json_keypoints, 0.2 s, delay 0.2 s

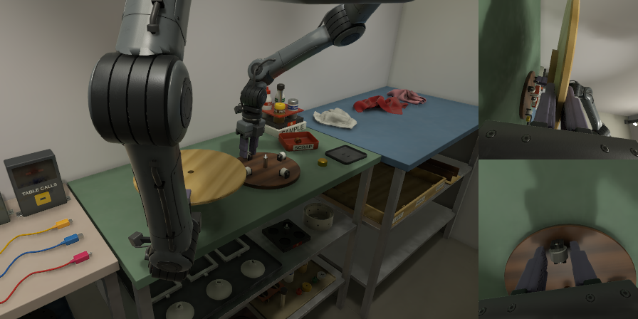R 444 -61 43, 5 7 -100, 31 -95 -5, 36. L 142 255 116, 92 -40 0, 0 1 100, 14. Base. Camera -534 423 569, 81 -37 -45, -42 -91 1
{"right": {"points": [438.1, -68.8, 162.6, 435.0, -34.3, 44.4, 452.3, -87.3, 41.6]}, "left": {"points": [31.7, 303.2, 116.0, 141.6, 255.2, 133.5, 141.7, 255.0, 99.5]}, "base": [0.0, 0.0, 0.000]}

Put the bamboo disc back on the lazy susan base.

{"right": {"points": [426.1, -91.4, 212.5, 424.4, -58.1, 93.9, 439.0, -112.0, 91.7]}, "left": {"points": [63.6, 268.9, 113.1, 168.3, 210.8, 126.1, 168.7, 210.5, 106.1]}, "base": [0.0, 0.1, 0.000]}
